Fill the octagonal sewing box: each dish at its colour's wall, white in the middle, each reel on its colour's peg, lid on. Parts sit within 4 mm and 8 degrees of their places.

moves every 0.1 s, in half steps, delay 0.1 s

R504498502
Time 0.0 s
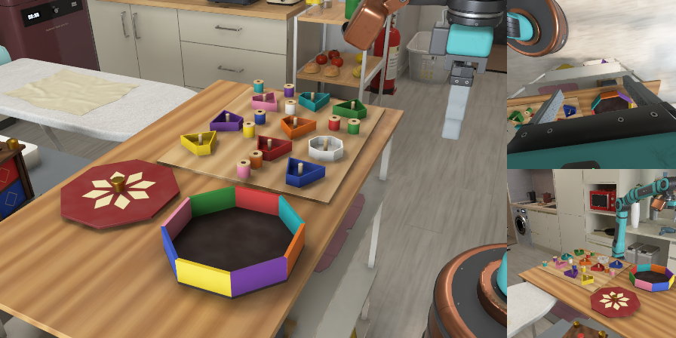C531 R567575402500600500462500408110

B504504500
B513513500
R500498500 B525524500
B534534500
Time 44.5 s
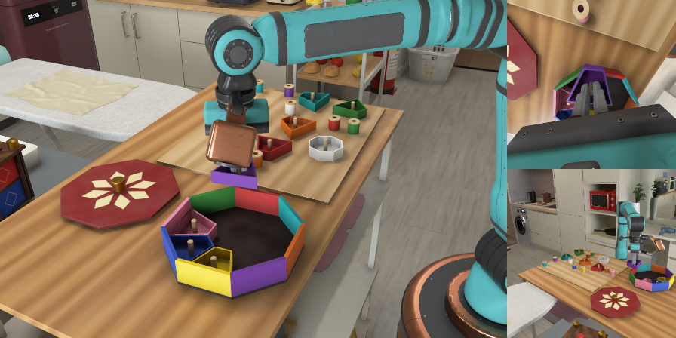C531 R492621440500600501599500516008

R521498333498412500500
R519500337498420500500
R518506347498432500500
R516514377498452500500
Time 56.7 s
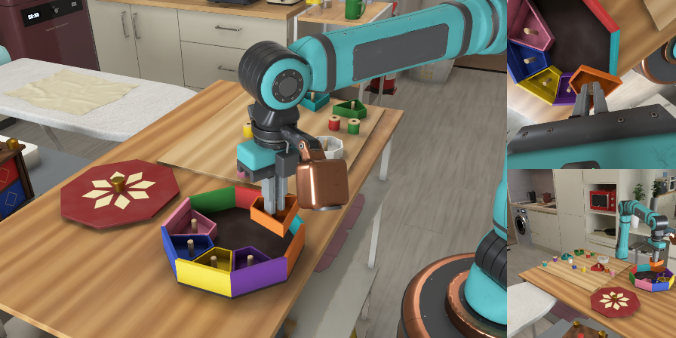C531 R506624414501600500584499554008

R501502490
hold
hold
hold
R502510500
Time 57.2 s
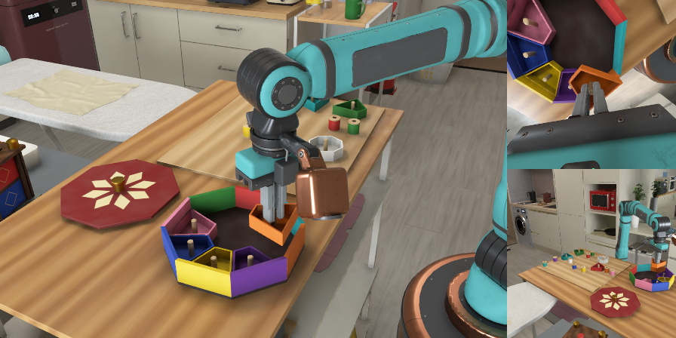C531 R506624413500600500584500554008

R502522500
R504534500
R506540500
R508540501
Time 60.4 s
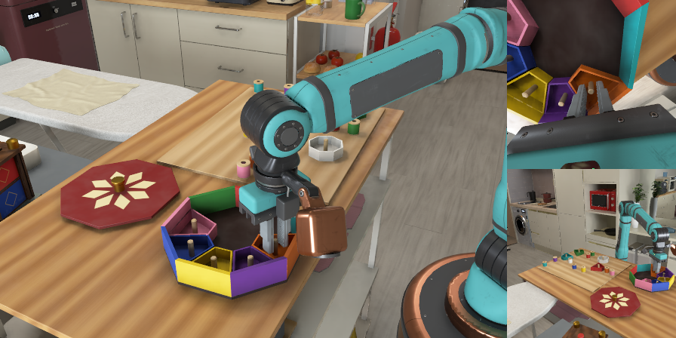C531 R507638413500600500584499554019

R506434522
R511434549500502500503
R520444594500508500500
R529458632500514500500
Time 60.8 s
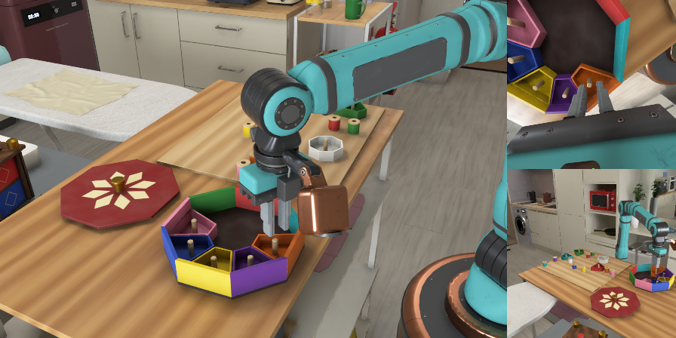C531 R507629417500600500585500553022

R535474663500522500500
R540486677500526500500
R540492681500530500500
R540496683502530500500
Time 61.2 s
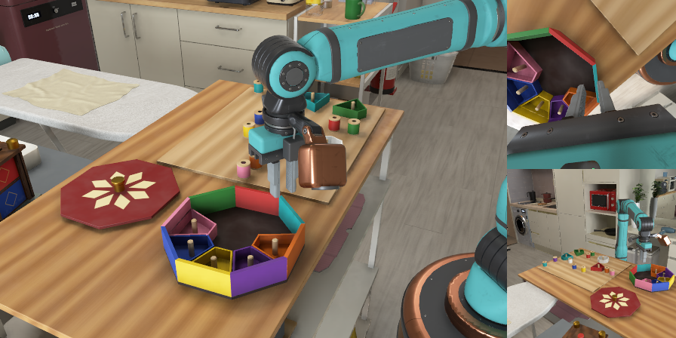C531 R513625444500600499591500542022

R540498683502530500500
R540498685502530500500
R540498685502530500500
R540498685502530500500
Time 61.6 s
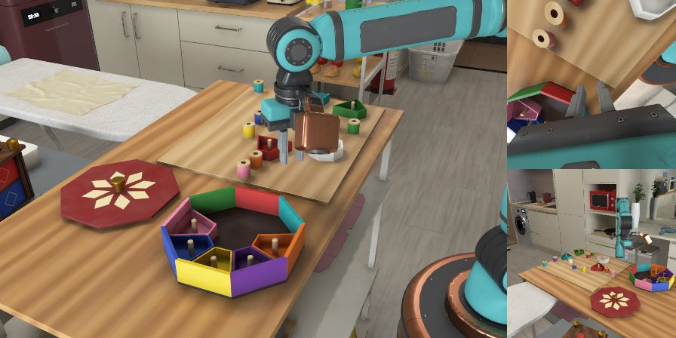C531 R519625472500600499596500527022

R540498685502530500500
R540498685502530500500
R540500685502530500500
R540498685502530500500
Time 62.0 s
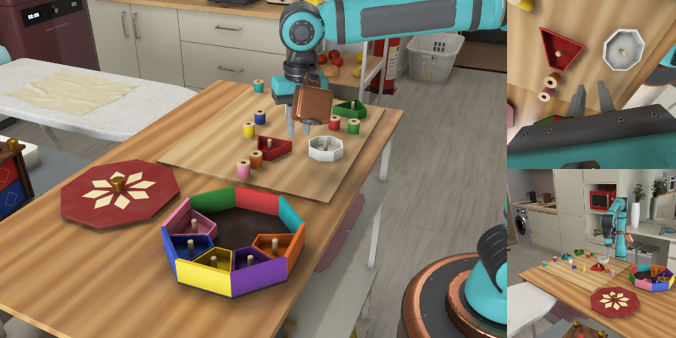C531 R524625497500600499599500513022

R540498685502530500500
R539498687502530500500
R539498687502530500500
R539498687502530500500
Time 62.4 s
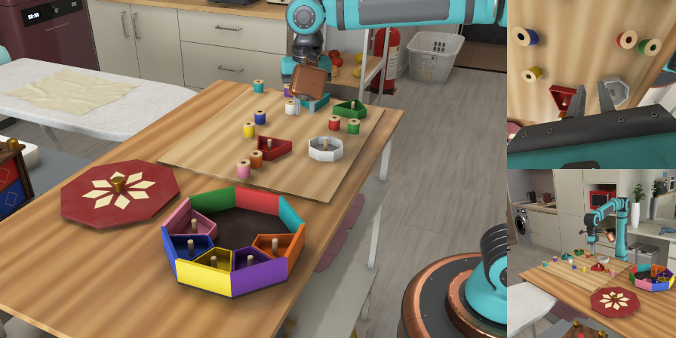C531 R530625525500600499600500497022

R540498685502530500500
R540502683504530498500
R538512677504526498500
R533522661504520498500
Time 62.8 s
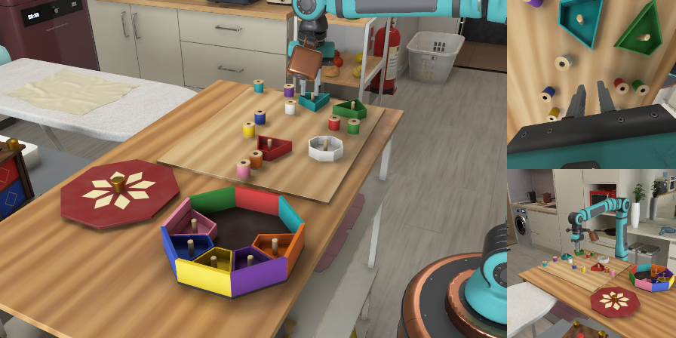C531 R536625553500600499598500482022

R526538622502514500500
R517548579
R509548541
R505540516
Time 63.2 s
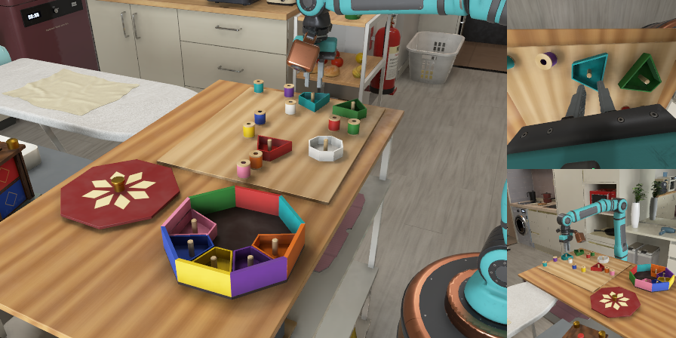C531 R540632572500600499597500474022

R502524504
hold
hold
hold
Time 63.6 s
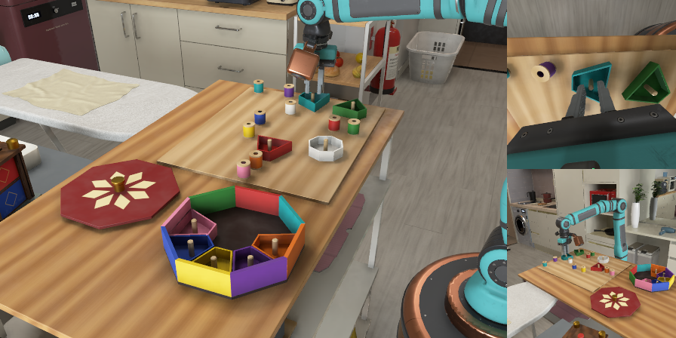C531 R540635573500600500597500474022

hold
hold
hold
R500498496
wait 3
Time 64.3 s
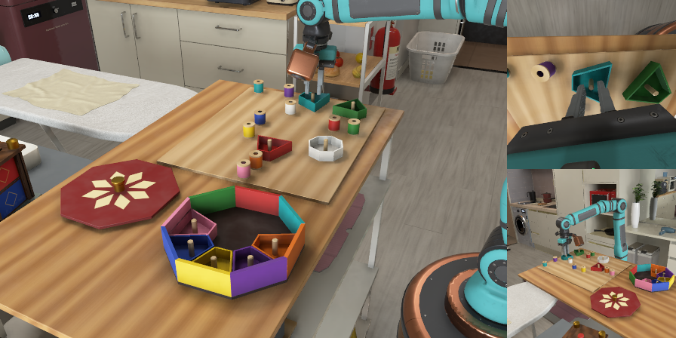C531 R540635573500600500597500474022

hold
R500504498
R500512498
R500518498
R502520498
R502516498
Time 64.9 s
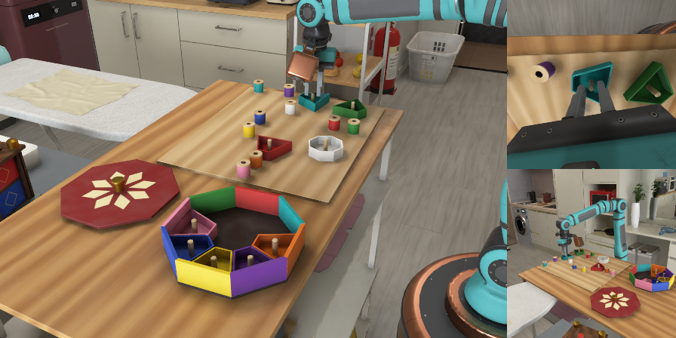C531 R539638572500600500597500474022

R502510498
hold
hold
R500498498500500500477
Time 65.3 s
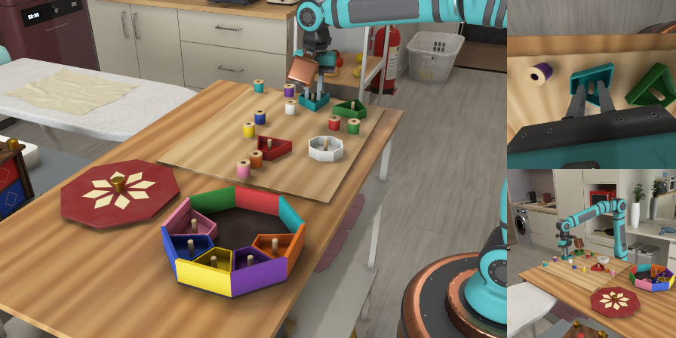C531 R540639572500600500597500474022

hold
hold
R502498500
hold
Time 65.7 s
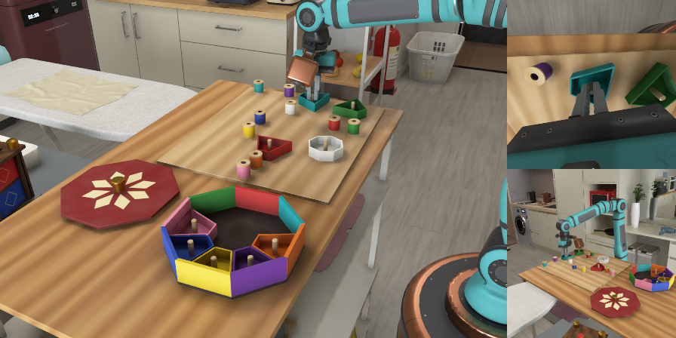C531 R539639572500600500597500474009

hold
hold
R502484498
R502470498
R502448498
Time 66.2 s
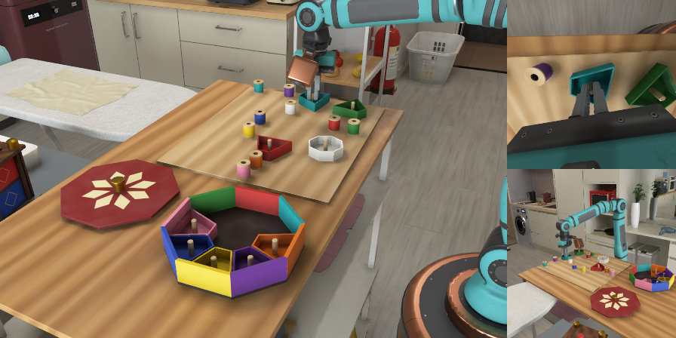C531 R540639573500600500597500474009

R500434494
R495422478
R491416453500496500500
R482428411500486500500
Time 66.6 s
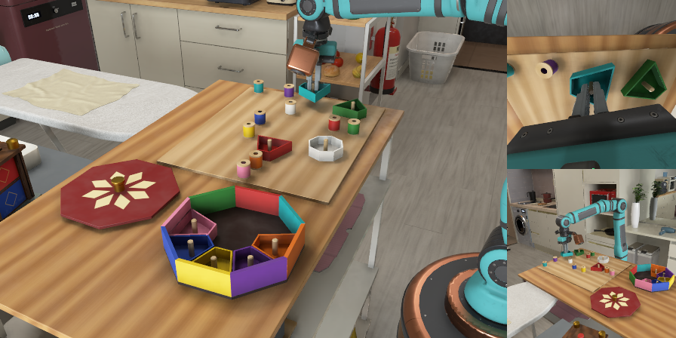C531 R539629571500600500597500474009

R473444370500478500500
R465466339500470500500
R462482325500464500500
R462492319500462500500
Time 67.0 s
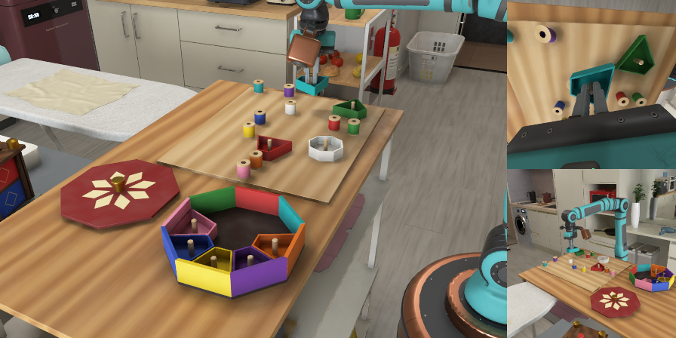C531 R534621549500600501599500487009

R462498319498462500500
R462498317498462500500
R462498317498460500500
R460500317498460500500
